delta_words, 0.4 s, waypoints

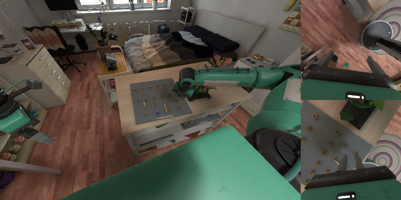R 209 493 444, 16 96 24, 84 0 -54, 24. L -382 344 146, 0 100 -1, 82 0 -58, 110. Base. Camera 1448, 1 76 65, 100 -1 0

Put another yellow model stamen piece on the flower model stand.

R left 72 down 52 near 25 tipaway 20 ccw 31 tipright 6 L right 0 B500500500
